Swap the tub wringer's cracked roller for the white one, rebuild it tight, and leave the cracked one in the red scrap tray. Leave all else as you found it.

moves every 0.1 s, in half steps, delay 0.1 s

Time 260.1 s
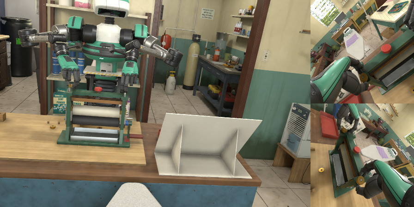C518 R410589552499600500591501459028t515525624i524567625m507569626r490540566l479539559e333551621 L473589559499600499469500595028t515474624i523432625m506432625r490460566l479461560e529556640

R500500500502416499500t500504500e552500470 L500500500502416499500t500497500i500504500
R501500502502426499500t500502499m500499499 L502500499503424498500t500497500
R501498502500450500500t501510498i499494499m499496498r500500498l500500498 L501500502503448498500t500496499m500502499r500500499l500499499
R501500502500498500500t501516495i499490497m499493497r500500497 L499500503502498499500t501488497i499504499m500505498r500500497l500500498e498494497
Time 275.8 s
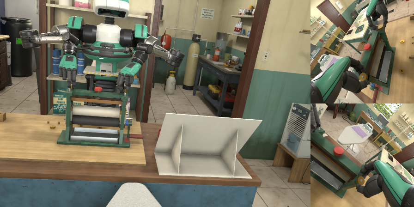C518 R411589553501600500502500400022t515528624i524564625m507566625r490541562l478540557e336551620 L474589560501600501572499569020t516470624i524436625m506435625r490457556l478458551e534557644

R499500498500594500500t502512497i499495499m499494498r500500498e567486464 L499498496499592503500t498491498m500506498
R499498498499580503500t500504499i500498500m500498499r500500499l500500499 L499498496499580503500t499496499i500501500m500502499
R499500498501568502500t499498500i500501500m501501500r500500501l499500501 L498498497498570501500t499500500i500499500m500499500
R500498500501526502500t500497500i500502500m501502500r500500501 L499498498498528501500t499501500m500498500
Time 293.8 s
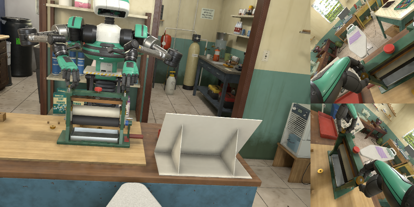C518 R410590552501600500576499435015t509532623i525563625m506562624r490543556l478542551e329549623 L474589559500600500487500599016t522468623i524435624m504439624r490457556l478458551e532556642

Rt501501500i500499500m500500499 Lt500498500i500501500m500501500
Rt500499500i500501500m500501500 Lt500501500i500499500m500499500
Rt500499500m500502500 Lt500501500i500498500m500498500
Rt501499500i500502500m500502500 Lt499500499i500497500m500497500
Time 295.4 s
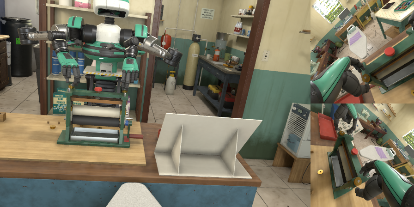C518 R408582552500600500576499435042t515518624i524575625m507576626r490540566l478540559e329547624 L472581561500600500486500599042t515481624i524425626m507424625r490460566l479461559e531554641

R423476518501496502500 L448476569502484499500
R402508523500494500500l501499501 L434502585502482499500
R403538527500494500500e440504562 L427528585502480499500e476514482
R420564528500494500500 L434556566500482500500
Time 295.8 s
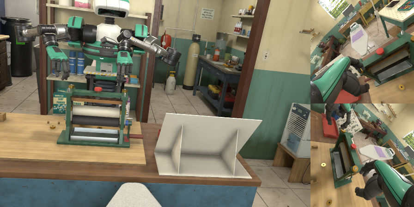C518 R392583557500600499578500437042t515518624i524575625m506575625r490540566l479539560e318547633 L461581575500600500475500597042t515481624i524425626m506424625r490460566l479461559e528555639

R452588525 L445584540
R477604523 L460602515
R492610520 L468610500
R492610520 L471612493e477542501
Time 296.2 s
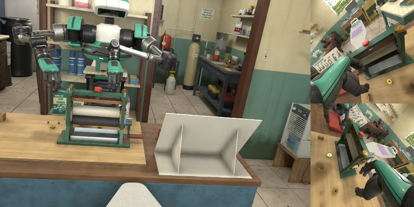C518 R385602561500600500579500438042t515518624i524575625m506575625r490540566l479539560e313551640 L452600580500600500471500596042t515481624i524425626m506424625r490460566l479461559e523563637

R493610522 L470614491e474540501
R491606523 L470610491e471538500
R493602522 L471604493
R495592518500500500500 L477594494
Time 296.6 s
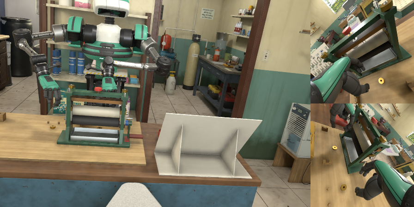C518 R384623566500600500579500438042t515518624i524575625m506575625r490540566l479539560e313556643 L446622578501600500471500596042t515481624i524425626m506424625r490460566l479461559e517571637

R498580511 L482586495
R498570508 L489574495
R499560506e508514494 L495564496
R499548503 L496550498
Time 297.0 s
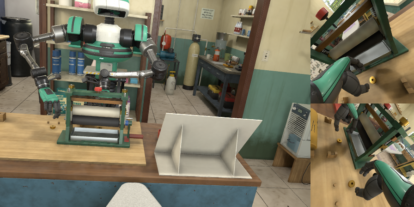C518 R383638568500600500579500438042t515518624i524575625m506575625r490540566l479539560e315561642 L443638577500600500471500596042t515481624i524425626m506424625r490460566l479461559e512578639

R500536500 L498540501e492508503
R499526503 L500526500
R500512500
hold
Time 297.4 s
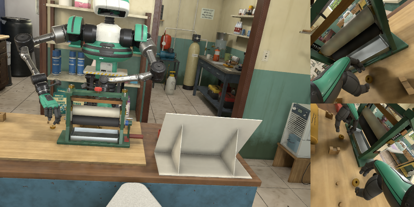C518 R383644567500600500578500438042t515518624i524575625m506575625r490540566l479539560e316562641 L443644577500600500471501596042t515481624i524425626m506424625r490460566l479461559e511579639

hold
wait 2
R501512502t500502500i500498500m500498500 L500514500t500498500i500502500m500502500
R501524502t500503500i500499500 L500526500t500497500
R501532502t501509499i500496500m500496499r500500498l500501498 L500534500t500491499i499505499m500504499r500500498l500500499
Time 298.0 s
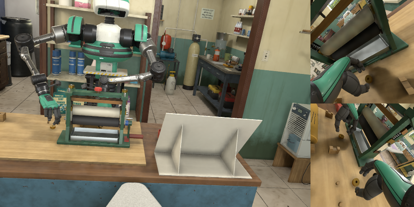C518 R383645568500600500578500438040t515519624i524574625m506574625r490540566l479539560e316563641 L443645577500600500471500596040t515481624i524426625m506425625r490460566l479461559e511580640

R502528499t500503500i500496500m500496500r500499500l500501500 L502530499t500497500i500504500m500504500r500500501l500500501
R502524499t500502500i500498500m500498500r499500500l501500500 L502526499t500498500i500502500m500502500r500500501l500500501
R503520501t500506499i499497499m500496499r500500498l500500499 L502520499t500494499i500504499m500504499r500499499l500500498
R501512502t500502500i500496500m500496500r500501500l500499500 L500510500t500497500i500504500m500504500r499500500l501500500
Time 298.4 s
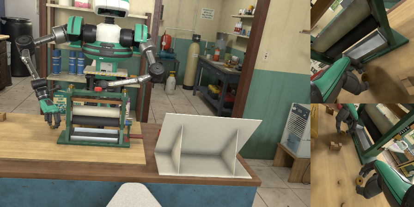C518 R384651567500600500578500438029t515525624i523570625m506570625r490540565l479539559e318566640 L443652577500600500471500596029t515475624i524431625m506430625r490460565l479461559e509582640

Rt500502501r500500501 Lt500497501m500504501r500500501l500500501
Rt499496501i500497501m500497501l500500501 L500500500t500499501i500503501m500503501
Ri500496500m500496500 Lt500497500i500504500m500505500
Rt499500500i500500499m499500500 Lt500496499i500502499m500502499r500500499l500500499
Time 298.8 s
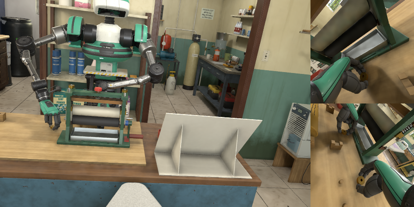C518 R384652568500600500578500438025t515525624i523566625m506565625r490540566l478539559e318566640 L443652577500600499471501596023t515472625i524434626m506434626r490460566l478461560e509582641

Rt500509498i500498499m500498499r500500499l500500499 Lt501491497i499503498m500503498r500500497l501500497
Rt501515497i499495499m500495498r500500497l501500497 Lt501488497i499504499m500504498
Rt502518495i499493498m500493497 Lr500500497l501499497
Rt501515496i499493498r500500497l501501497 Li499506499m499506498r500500497
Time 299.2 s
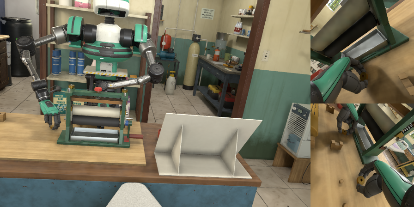C518 R384652568500600500578500438020t515529624i523565625m506565625r490540564l479539557e318566640 L443652577500600500471501596021t516470624i523434625m507434625r490460564l479461557e509582641

R500498500i499492498m500492497r500500497 L500496500t500489497i499507498m499507498r500500497l500500498
R500484500r500500497l500500498 L500484500t500488497r500500497l500500498
R500468500r500500497l500500498 L500466500m500507498r500500497l500500498
R502450499i499493498r500501497l500500498 L500444500t501487496l500499498e514478488
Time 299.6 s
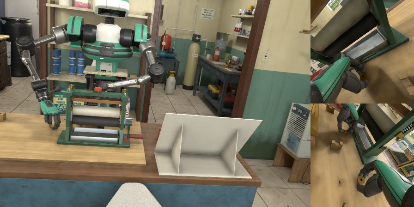C518 R384650568500600500578500438020t515529624i524564625m507564624r490540561l479540555e317565641 L443650577500600500471501596020t515470624i523435625m506435625r491460560l479460554e510581640

R500436500 L503428501t501486496r500499498l500499498e517472486
R501420497r500501498l500501498 L507412503i499507498m500507497l500499498e521468488
R501408494 L511400505t501484495i499508498m500508497r499499498e523464492
R503400491 L516392506r499499499e527460494
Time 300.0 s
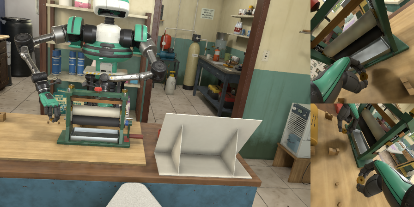C518 R384637567500600500578500438020t515529624i524564625m507564624r490541558l478541552e314559642 L444635577500600499471501596020t515470624i523435625m506435625r491459557l478459552e514575638

R504400488r500501499l500501499 L522392507e530460494
R506398484 L524392508r500498499e530458494
R507398481 L526392509e525458495
R507396481t502515496r499501499 L526390509e525458498
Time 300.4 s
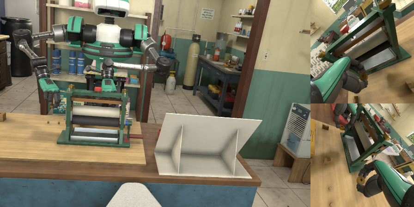C518 R385614564500600500579500438020t515529624i524564625m507564624r490542557l478542551e313554642 L449611579500600499471501596020t515470624i523435625m506435625r490457556l478459551e520567637

R505398482 L527392508e523458499
R506398484 L527392508e519456497
R508398483 L528392505502498499500e513456494
R511400481 L532400490502492499500e506456491
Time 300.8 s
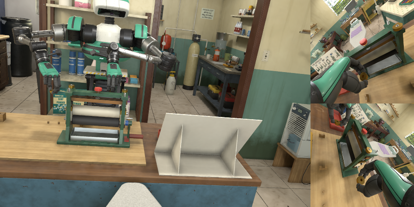C518 R386594561500600500579500438019t515529624i524564625m507564624r489542556l478542551e314549639 L454590581500600499470501596020t515470624i523435625m506435625r490457556l478459551e524559637

R518406473500498500500 L537414473502482499500
R536424461500482500500 L542442445500464500500
R556446448501464502500 L545470424501446502500e467466472
R568470440501454502500 L549492409501438502500e459460468
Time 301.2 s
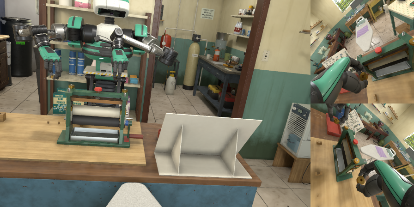C518 R391580555500600500583500445019t515529624i524564625m507564624r489542556l478542551e322546629 L461578574500600500455500589020t515470624i523435625m506435625r490457556l478459551e521552633

R572488439501454502500 L549496404500436500500
R570498446500458500500 L545500409499442498500
R562496453500462500500 L540498420499446498500
R551500461498464501500 L535500433499452498500
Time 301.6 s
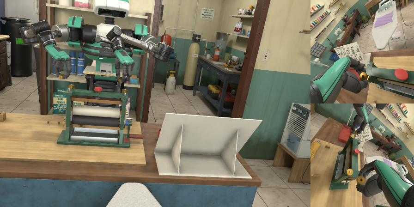C518 R406577542500600501597500476019t515529624i524564625m507564624r489542556l478542551e342545616 L471577553499600501420499560020t515470624i523435625m506435625r490457556l478459551e511547627

R544506468498468501500 L530506444499458498500
R531518479497480499500 L521518459499472498500
R517526486 L513528472497484499500
R506528494 L505532487
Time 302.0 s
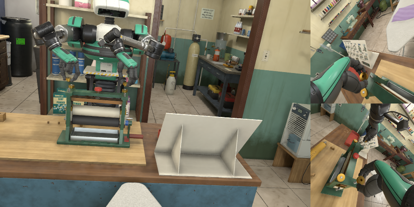C518 R413580537500600500600500491019t515529624i524564625m507564624r489542556l478542551e355545611 L476580545499600501409499541020t515470624i523435625m506435625r490457556l478459551e501546624

R500522500 L501524497
R499512503 L499512503
R498502501500500500500 L499504503
R500498500
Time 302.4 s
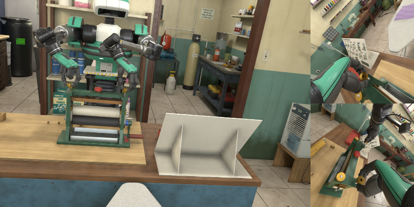C518 R413583537500600500600500491019t515529624i524564625m507564624r489542556l478542551e356546611 L476583544500600500408500540020t515470624i523435625m506435625r490457556l478459551e501548624

hold
hold
L500500500
hold
hold
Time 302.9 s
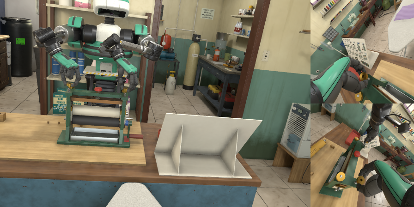C518 R413583537500600500600500491019t515529624i524564625m507564624r489542556l478542551e356546611 L476583544500600500409500540020t515470624i523435625m506435625r490457556l478459551e501548624

hold
hold
R499498503t501515496m499493498r500501500
hold
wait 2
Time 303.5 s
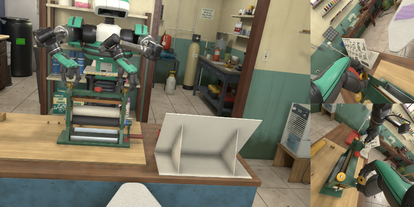C518 R413583537500600500600500491019t515530624i524564625m506564625r490543556l478542551e355546611 L476583544500600500409500540020t515470624i523435625m506435625r490457556l478459551e501548624

R500500500 L498500501
R497504499 L496502501
R496506501e496496501 L493506500
R496506501 L494506499
R498506501 L496506501
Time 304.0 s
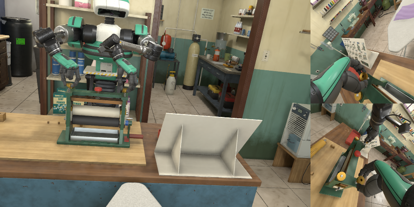C518 R412584537500600500600500491019t515530624i524564625m506564625r490543556l478542551e355546611 L475584544500600500409500540020t515470624i523435625m506435625r490457556l478459551e500548624

R501508502 L498508501
R501508502 L501508502
R500508500 L501510502
R500498500 L500500500
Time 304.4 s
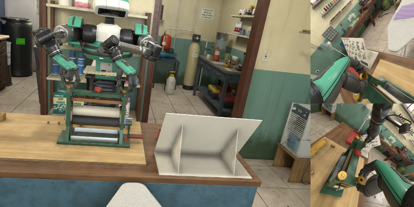C518 R413586537500600500600500491019t515530624i524564625m506564625r490543556l478542551e355547611 L475585544500600500409500540020t515470624i523435625m506435625r490457556l478459551e500549624

hold
hold
L501500502
hold
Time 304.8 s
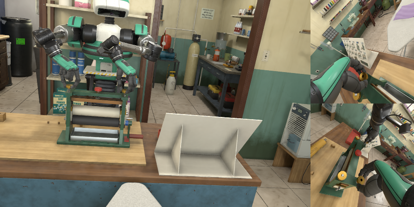C518 R413585537500600500600500491019t515530624i524564625m506564625r490543556l478542551e355546611 L475585544500600500409500540020t515470624i523435625m506435625r490457556l478459551e500548624

hold
R500500500
R499500498 L501500497
R498502497 L501502497
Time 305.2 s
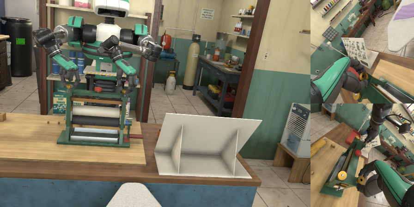C518 R412586537500600500600500491019t515530624i524564625m506564625r490543556l478542551e355546611 L475585544500600500409500540020t515470624i523435625m506435625r490457556l478459551e500548624

R501500497t500514496i499492498 L501502497
R503500498 L502502499
R504500499 L503502501
R504500502 L504502502
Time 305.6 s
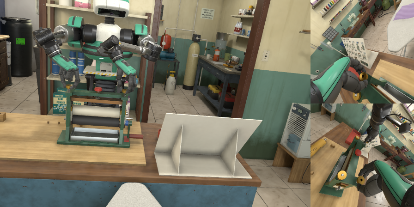C518 R413586537500600500600500491019t514530624i524564625m506564625r490543556l478542551e356546611 L475585544500600500409500540020t515470624i523435625m506435625r490457556l478459551e500548624

R503500505
R502500506 L502502503
R498500504 L499500506
Rt503515496 L496500505
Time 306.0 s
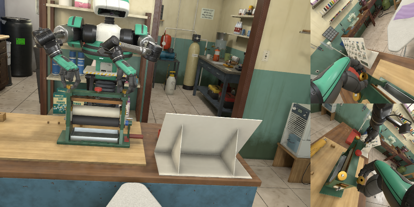C518 R413586537500600500600500491019t513530624i524563625m506564625r490543556l478542551e354547611 L475586544500600500409500540020t515470624i523435625m506435625r490457556l478459551e501549624

R497500502
R496500501 L496498501t500485496
L494498499
R496498498 L494500499
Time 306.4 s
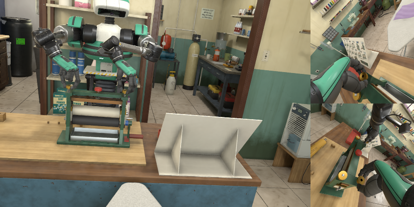C518 R412586537500600500600500491019t514530624i524564625m506564625r490543556l478542551e354547611 L475586544500600500408500540020t515470624i523435625m506435625r490457556l478459551e500549624

R498498497 L496500498
R501500497 L498500497
L499500498
R501502502 L499502503
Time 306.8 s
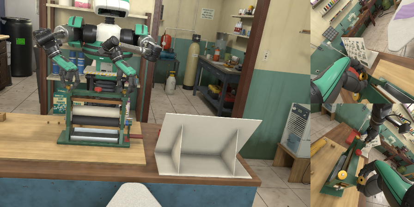C518 R412586537500600500600500491019t515530624i524564625m506564625r490543556l478542551e355547611 L475586544500600500408500540020t514470624i523435625m506435625r490457556l478459551e500549624

R499504503 L499504503
R499506503 L499506503
R498506501 L498506501
R500506500 L498506501
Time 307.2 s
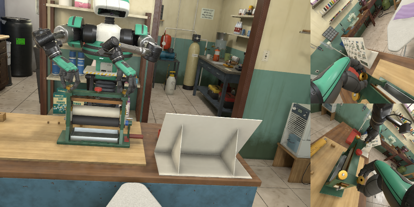C518 R412587537500600500600500491019t515530624i524564625m506564625r490543556l478542551e355548611 L475587544500600500409500540020t514470624i523435625m506435625r490457556l478459551e500550624

R500506500 L498508501
R501508502 L499508503t503485495m500509497
hold
L498502501
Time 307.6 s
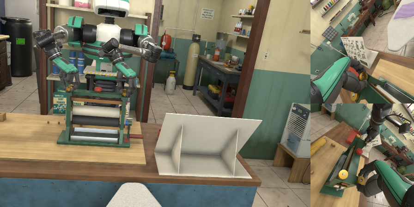C518 R413589537500600500600500491019t514529624i524563625m506564625r490543556l478542551e355548611 L475589544500600500409500540019t514469624i524435625m506434625r490457556l478459551e501550624

R498502501
hold
hold
L500500500
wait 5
Rt503515495i498492497m500494498
hold
Rt503513496i499493497m500495498 L500500500500502500500t503486496m500508497
R500502500500520500500t501505499i500497499m500498499 L500500500500520500500t503489497i499506498m500507497
R500500500500546500500t501500500i500503501m501501500r500498505l501498504 L498502501500546500500t503490498m500506498
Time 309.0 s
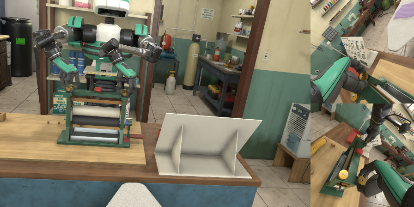C518 R413589537500600500599500487020t514529624i524563624m506564625r490543556l478542551e354548612 L475589544500600500410500545020t515470624i523436625m506435625r490457556l478459551e502550624

R501500502500574500500t501505499i499500501m501498500r500497509l501497508 L499502503500572500500t502491498i499505499
R503500501499590498500t502512497i499497499m500495498r500498506l501498505 L499502503500590500500
R503500501499600498500t502517495i499492497m500492497r500500499l500501500 L499502503500600500500t500491498e587506543
R503498501499602498500i499492498l501501497 L499502503500604500500t499492498m500505499
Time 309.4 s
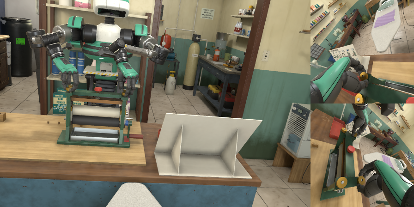C518 R413589537499600501582501442020t514529624i524565625m506564625r490540563l479539557e342549616 L475589544501600500441500581020t517470624i523435625m506435625r490457556l478459551e517552631

R504498499499606498500t503516496e496492501 L499502503501608502500t499494499i500505499m500504499
R504496499497610499500t504516495r500501497l500501498 L501502502501612502500t499495499i500504499
R503496498497616499500t505515496m499493498l500500498 L501502502499616503500t499496499m500504499r500500501
R503496498497614499500t505513496i499494498m499494498r500501497l500501498 L501502502498614501500t499498499i499503499m500503499r500501501l500500501
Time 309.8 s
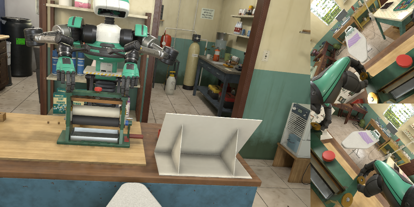C518 R413589537500600501521501402019t513530624i524564625m507564625r490541559l479541554e343547615 L476589544501600501511499599021t516470624i524435625m506434626r490457556l478459551e527553637

R505496497497610499500t504512497i499495498m500495498l500501498 L503502501498610501500t499499499r500501502l500501502
R503496498498600501500t504511498i499496499m500497499r500501498e583486476 L503502501499598503500r500501503l501501503
R503496498500588500500t503508498i499497499m500498499 L503500501501588502500t500497500r500501502l501500501
R502496496500578500500t501503500i500499500m500499500r500500501e581484484 L503500501501578502500t500499500i500501500m500501500r500500499l500499499
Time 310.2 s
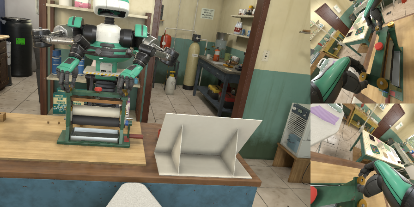C518 R413589537500600500451500413020t514529624i523564625m506564625r490542556l478542551e358546610 L476589544500600500574500567022t515471624i523434625m506434626r490458559l479460554e523554635

R502496496500562500500t500500499i500501500m500501500l500499501 L502500499500564500500t500501500i500499500m500499500
R502496499499516503500t501499500 L500502500500516500500i500499500m500499500
R501498502501466502500t502499500i500503500m500502500 L500502500500466500500t500502500i500498500m500498500e530502519
R499498503501426502500t502499500i500503500m500502500 L501500502500424500500t500502500i500497500m500497500
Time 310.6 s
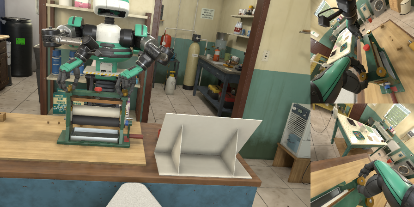C518 R413589536500600500430500429024t513526624i523565625m506566625r490542558l478541552e363545609 L476589544500600500590500545024t516472624i523433625m506433626r490458558l478459552e520554633

R498498504501404502500t501495500i500506500m500506500r500499501l501500501 L498498504500402500500t500506500i500494500m500495500r500500501l500501501
R498500504501392502500t501495500i500506500m500506500r500500502 L495500503501392502500t500506500i500494500m500495500r500501504l501502503e535510527
R497500502500388500500r500500502l501498503 L496498501501388502500i500497500r500501504l500501503
R497500499502388499500r500497504l500499506e433504526 L496498498500388500500r500500504l500500503
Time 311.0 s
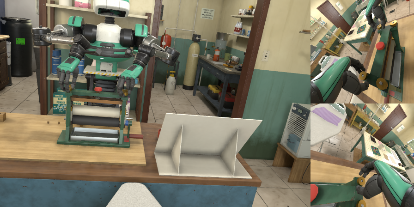C518 R413589537499600500498500400036t514522624i523572625m506572625r490542559l479540554e346546614 L476589545500600501534499594037t515478624i523426626m506427626r490459561l478460555e527555638

R496500498502388499500r500497504l500499505 L498498494500390500500t500501500i500501500r500499503l500500503
R498498497502392499500t500505500i500496500m500495500r500499505l500500504 L498498497500392500500t500495500i500505500m500506499r500501504l501501504
R499500498500394500500 L501500497500394500500i500505500
R499498498499398498500t500505500i500496500m500495500r500501502 L500498500499396498500i500506500m500506500
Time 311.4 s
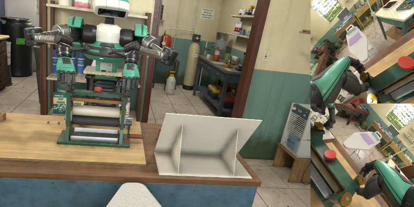C518 R413589537499600500566501425029t515525624i523570625m506569625r490539565l478539560e341548616 L476589544499600500462500592029t516475624i523430626m506431625r490460565l479461559e520554633

R500500500501406497500t500504500i500496500m500495500 L500500500501404497500t499496500i500506500m500505500
R500500500502416499500t500503500i500496500 L500498500502414499500
R503500501502424499500t501500500i500501500m500499500 L500500500502424499500t500496499i500502499
R503500501500446500500t501508498i500498499m500497498r500501499l501500499 L501500502502446499500t502490497i499504498m500503498r500499498l500500498
